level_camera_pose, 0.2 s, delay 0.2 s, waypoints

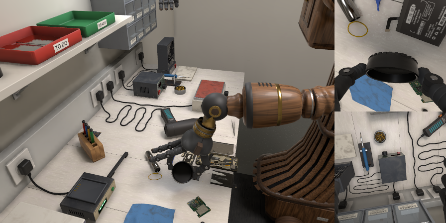R 13 220 1201, 4 99 -13, -32 -12 -94, 126, tips 0 -75 145, 23 74 147, 0 74 147, -23 74 147. L 33 583 568, -38 92 -8, 92 36 -15, 61, tips 0 42 145, 23 -103 129, 0 -37 148, -23 -103 129. Camera 1402, -2 54 84, 100 3 0
R503555550504599487468488406126t500500500i500500500m500500500r500500500 L508646392462592492592536485061t500500500i500500500m500500500r500500500

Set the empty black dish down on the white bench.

R503555550504599488468490406126 L499646388470585457594517469047t500491499i500498498m500514498r500498498
